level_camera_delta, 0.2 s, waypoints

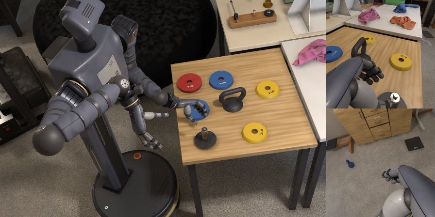R -168 1122 853, 73 67 8, -28 41 -87, 96, tips 15 -12 123, 21 106 124, 4 106 125, -13 107 122, -28 104 102. L -40 1493 1191, 44 77 -46, -75 3 -66, 46, tips 15 -16 124, 21 -77 125, 4 -77 125, -12 -78 122, -28 -80 109. Base. Camera 1640, -11 76 64, 99 14 0

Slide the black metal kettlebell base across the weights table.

R500500500 L493534493504498508501t500500500i500500500m500500500r500500500 B500500500
